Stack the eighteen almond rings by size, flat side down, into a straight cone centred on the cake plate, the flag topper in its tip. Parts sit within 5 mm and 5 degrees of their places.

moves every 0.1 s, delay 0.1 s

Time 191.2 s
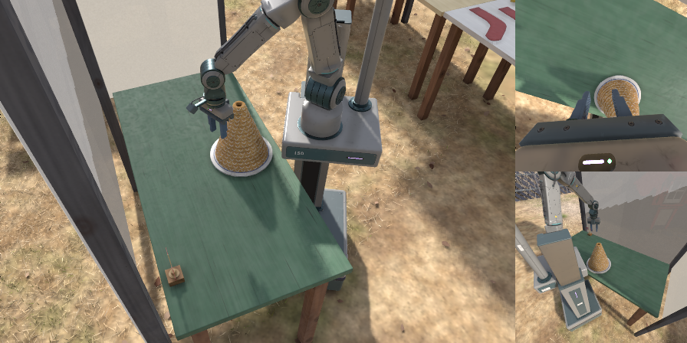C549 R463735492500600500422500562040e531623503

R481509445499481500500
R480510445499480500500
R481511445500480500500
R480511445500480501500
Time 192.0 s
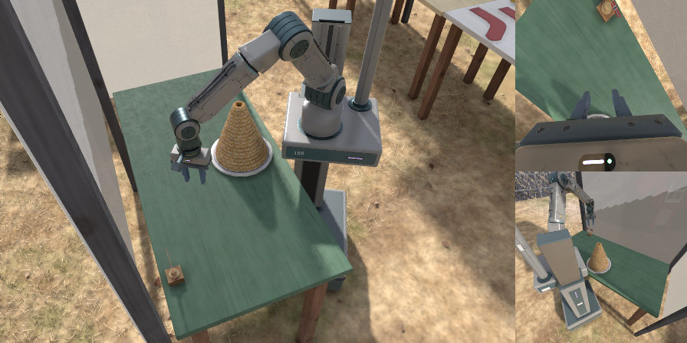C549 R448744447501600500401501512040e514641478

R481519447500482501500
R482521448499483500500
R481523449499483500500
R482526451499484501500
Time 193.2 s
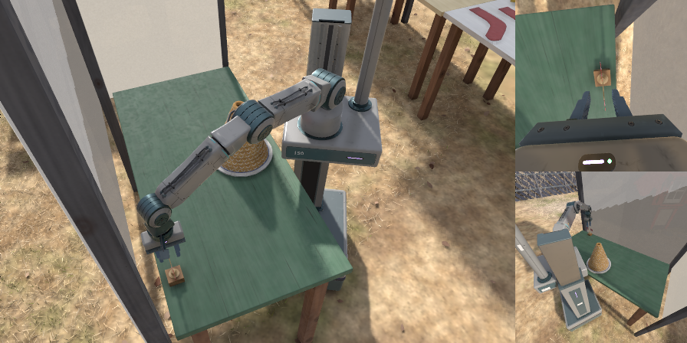C549 R432772402500600500407500463040e495688458

hold
hold
hold
hold
R498512501500499499500
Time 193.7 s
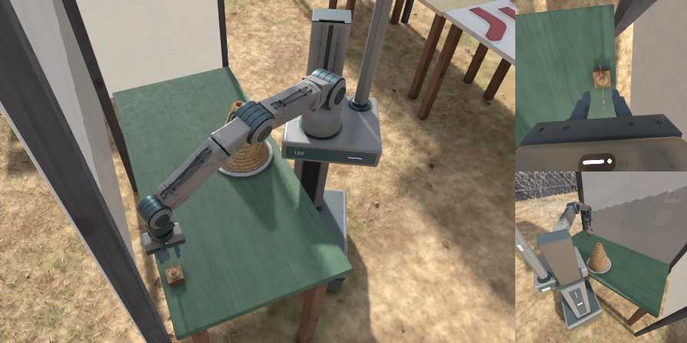C549 R432773402500600500407500463040e495688458

R496526501
R496538501501499500500
R498539500
R501535501
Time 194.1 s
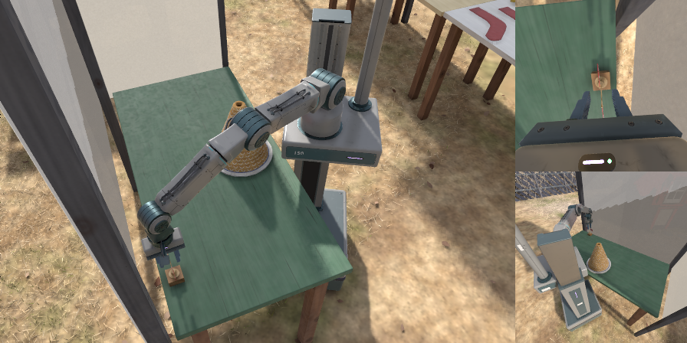C549 R430784402500600501408501461040e492698457

R500528500
R500520500
R500513500
R500507500
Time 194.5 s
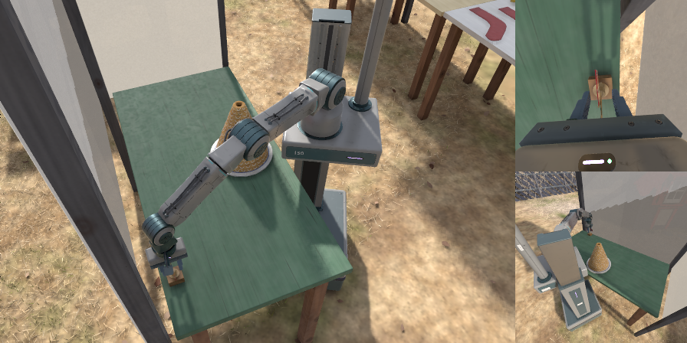C549 R431794402500600501408500461040e491704457

R500504500
hold
hold
R500500501500500500497
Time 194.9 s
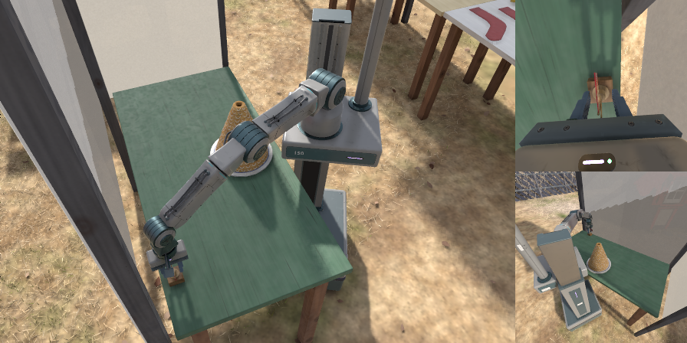C549 R431796402500600501408500461040e491705457

hold
R500500500500500500497
hold
R500500500500500499497
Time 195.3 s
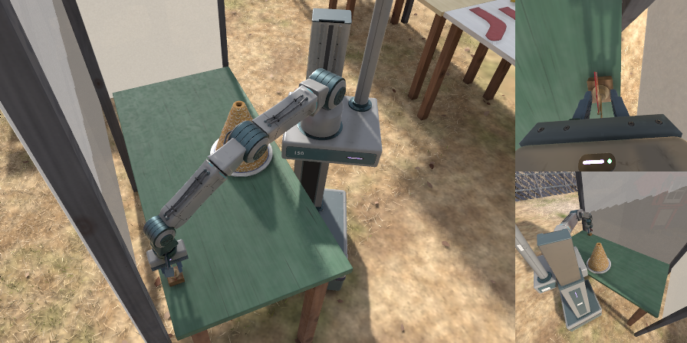C549 R430796402500600500408500461034e491705457

hold
R500500500500500500497
hold
R500499500500500500497
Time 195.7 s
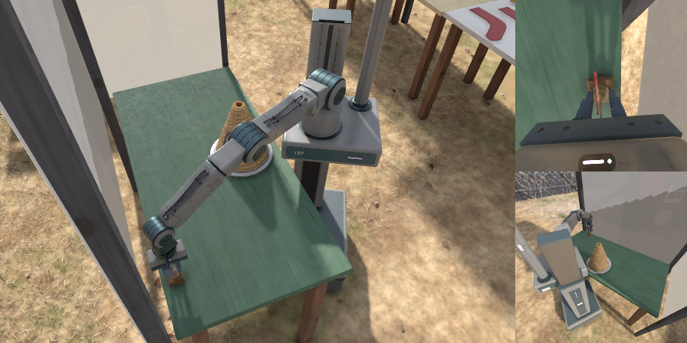C549 R431796402501600501408501461028e491705457

hold
R500500500500500500497
hold
R500499500500500500497
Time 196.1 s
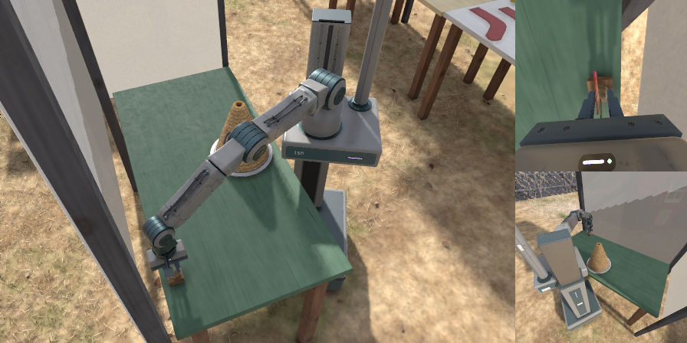C549 R431796402501600501408501461022e491705457

hold
R500500500499500500497
hold
R500500500500500500497
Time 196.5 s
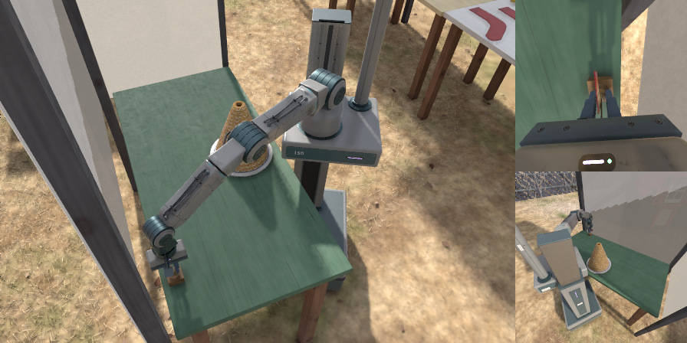C549 R430796402501600500408501461017e491705457

hold
hold
hold
R500489500
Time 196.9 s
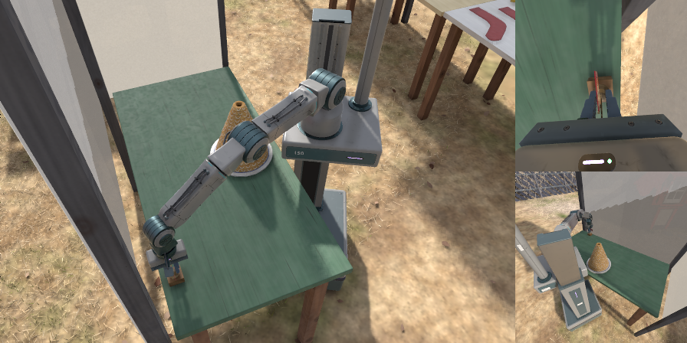C549 R430796403501600500408501461016e491705457

R501478502
R504468511e509459499
R509467523
R513466535
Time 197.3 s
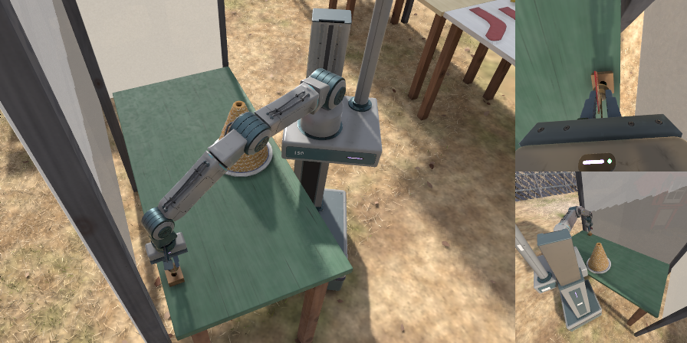C549 R432785407501600500408501462016e494690458

R515466542
R516467545
R516468546
R517469546
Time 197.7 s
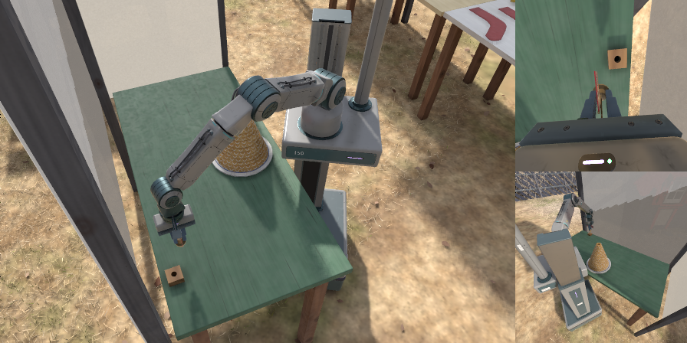C549 R438772424500600500408500461016e500665465

R517470547
R517471547
R516472548
R516472548500501500500
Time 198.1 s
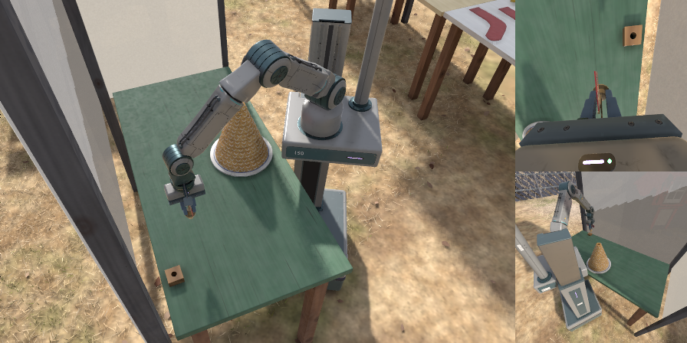C549 R445760443500600500408500462016e506647477

R517473549
R517474549
R517475549
R517475549
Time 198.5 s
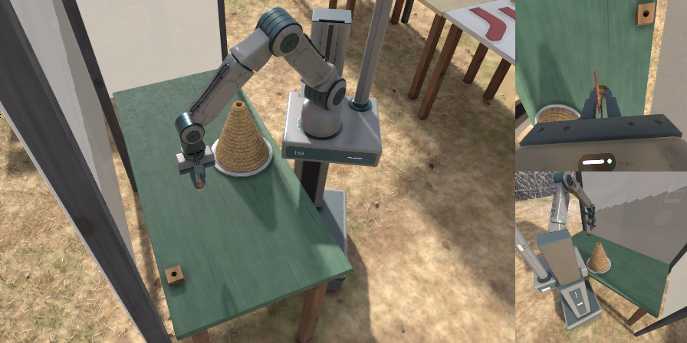C549 R453749463500600499407500462016e514634491

R518476550e525476530
R518477550
R518478550
R517478551501501500500
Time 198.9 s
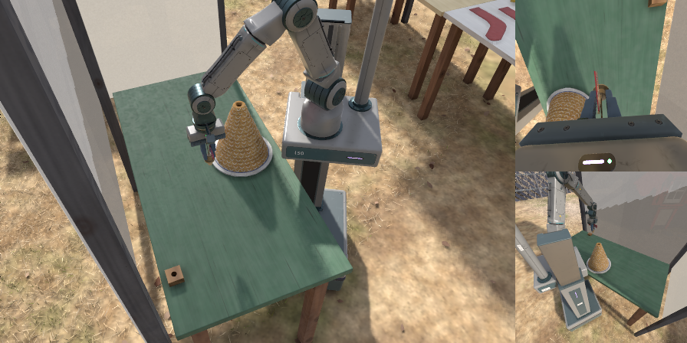C549 R460740483500600499407500462016e524625504

R517479551
R518480551
R518481551
R518482552
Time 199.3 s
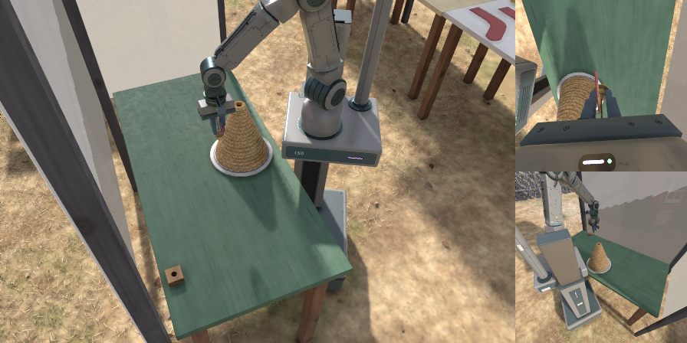C549 R467732504500600499407500463016e535619517

R519483552
R519485553
R518487553
R517491550
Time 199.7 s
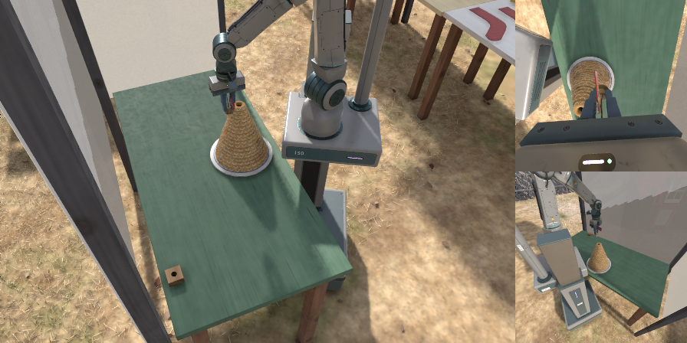C549 R475726525500600499407500463016e547616529

R516495544
R513499535
R509503525
R505505515
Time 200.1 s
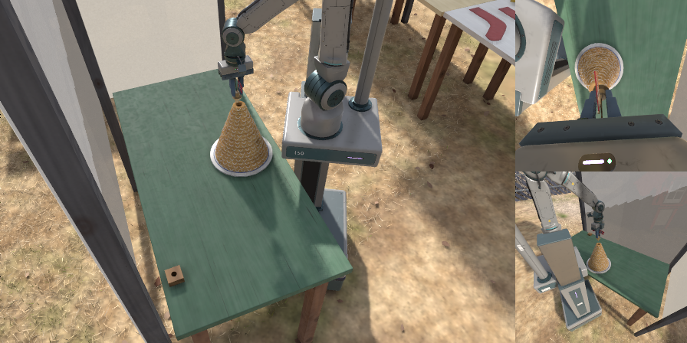C549 R481725540500600499407500463016e553616533

R502504507
R500502502
hold
hold
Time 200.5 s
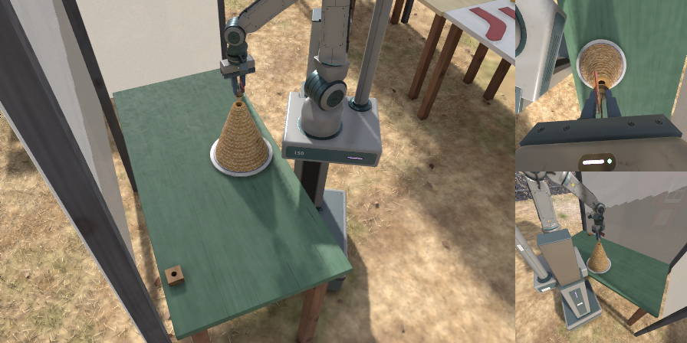C549 R481726542501600499407500463016e552616533

hold
R499507500500501500500
R499514500
R499516500
R500513500
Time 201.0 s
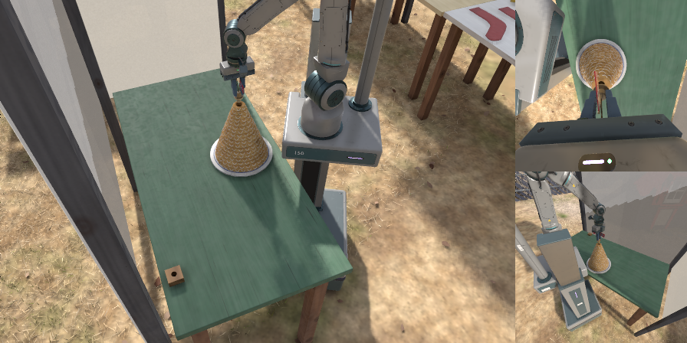C549 R481730542501600499407500464016e548616531

R500511500
R500510500
R500510500
R500509500
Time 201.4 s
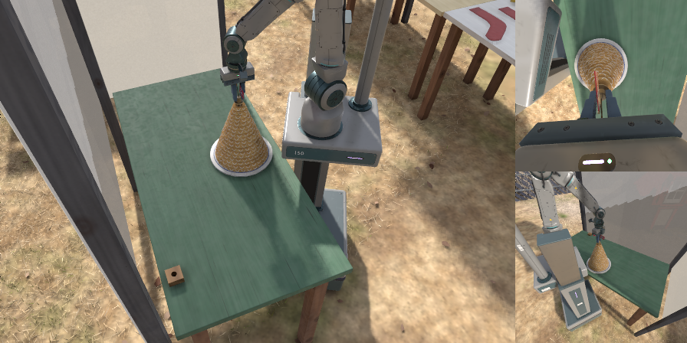C549 R481734542501600499407500464016e545617529

R500506500
R500503500
R500501500
R500501500500500500524
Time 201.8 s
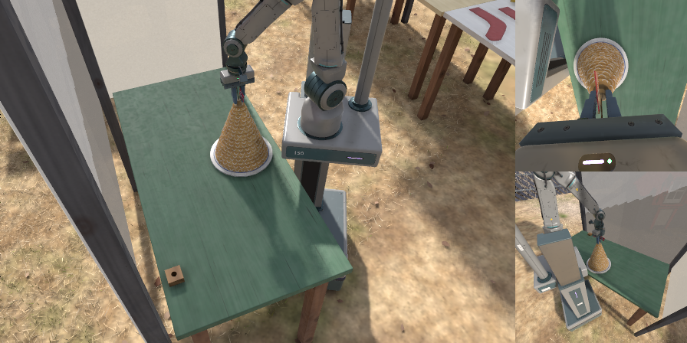C549 R481736542501600499407500464016e543617528

R500501500
hold
hold
hold
hold
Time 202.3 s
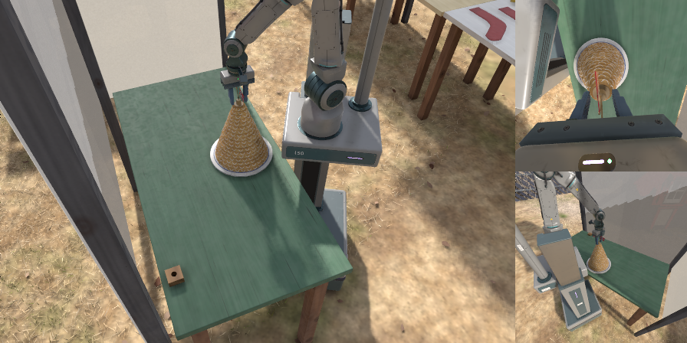C549 R481736542501600499407500464040e543617528

R500489500500500500540
R500476500500500500540
R500462500500500500540
R501455499500500500529
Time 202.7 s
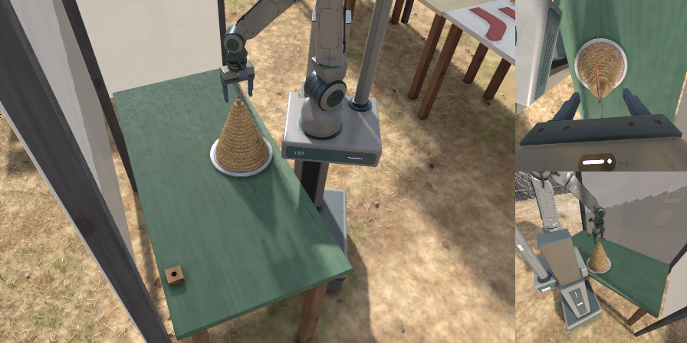C549 R481728542501600499407500464080e550616532

R500448497
R499446493
R495454480
R491466465
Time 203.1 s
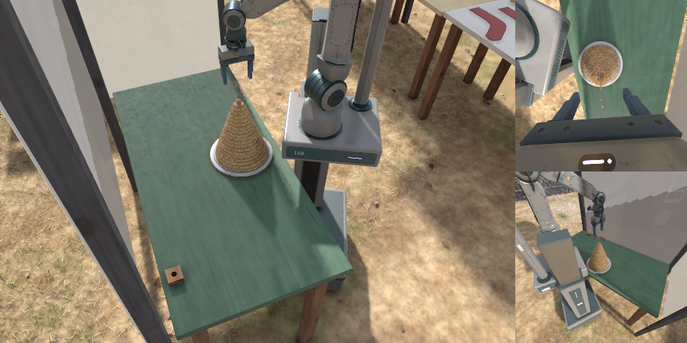C549 R480708539500600499407500464109e562617538

R489482456
R490493458
R493499468
R495500479
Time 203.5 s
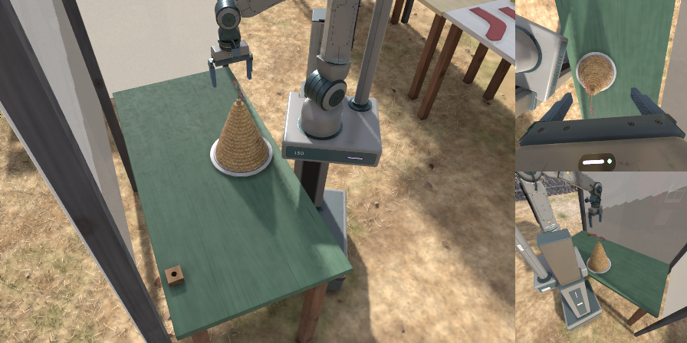C549 R476703523501600500407500464109e559617536

R498500490
hold
hold
hold
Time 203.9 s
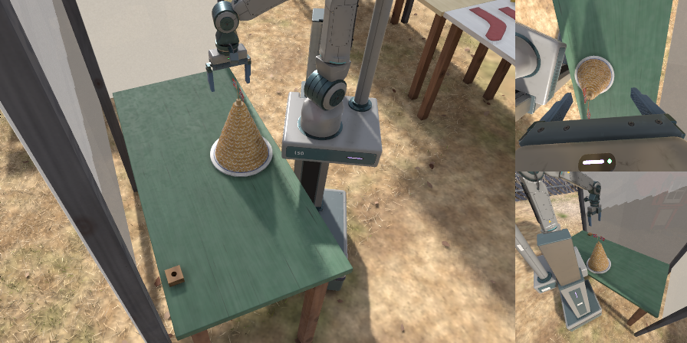C549 R476703520501600500407500464109e558616535

hold
hold
hold
hold
